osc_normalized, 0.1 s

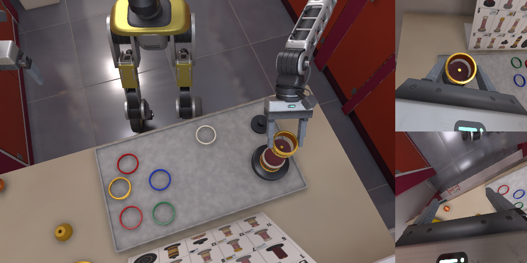R 360 -299 1091, 0 0 -100, 0 100 0, 110. L 517 387 1002, 71 1 -70, 1 -100 0, 68. Base. Camera 794 137 1738, -39 2 -92, 4 100 1

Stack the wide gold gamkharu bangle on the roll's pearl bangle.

[0.000, 0.000, 0.000, 0.000, 0.000, 0.000, -1.00, -0.003, -0.002, -0.006, 0.000, 0.000, 0.000, -0.15, 0.000, 0.000, 0.000]
